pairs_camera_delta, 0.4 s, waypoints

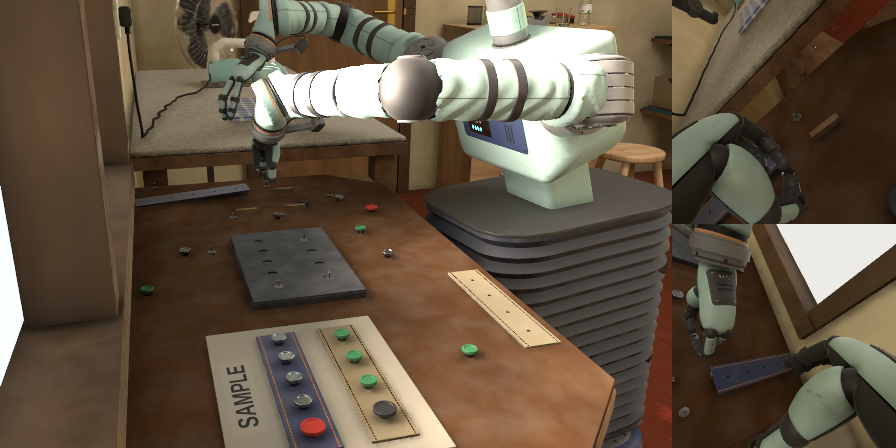R -177 -225 1340, 0 94 34, -64 26 -72, 81, tips 13 -10 103, 18 89 104, 3 90 105. L -132 -79 1272, 0 94 34, 43 31 -85, 3, tips 15 -27 90, 16 -48 91, 5 -37 55. Base. Camera 406, 0 -94 -34

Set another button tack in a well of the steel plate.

R: position x=+0 y=+0 z=+0 rotation rx=+0.1 ry=+0.0 rz=+0.0 thumb thumb_x=+0 thumb_y=+0 thumb_z=+0 | L: position x=+1 y=+23 z=-85 rotation rx=+0.1 ry=-1.9 rz=-0.6 grip=-3 thumb thumb_x=+0 thumb_y=-4 thumb_z=-2 index index_x=+1 index_y=+4 index_z=-2 | base forward=+0 left=+0 turn_left=+0.0
